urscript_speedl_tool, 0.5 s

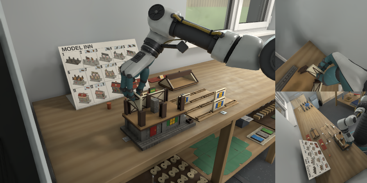R -15 243 529, -9 99 7, -81 -3 -58, 4, tips 15 37 124, 24 56 125, 6 56 125, -10 42 57, -22 41 52. Base. Camera 400, -1 40 92, 100 2 0

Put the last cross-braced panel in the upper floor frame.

speedl(in_tool([-0.007, 0.000, 0.016, 0.00, 0.20, 0.01]), a=5)
rq_move(255)
set_thumb([-0.001, -0.003, 0.000])
set_index([0.000, 0.000, 0.000])
set_middle([0.000, 0.000, 0.000])
set_ring([0.000, 0.000, 0.000])
set_little([0.000, 0.000, 0.000])
set_base([0.000, 0.000, 0.000])
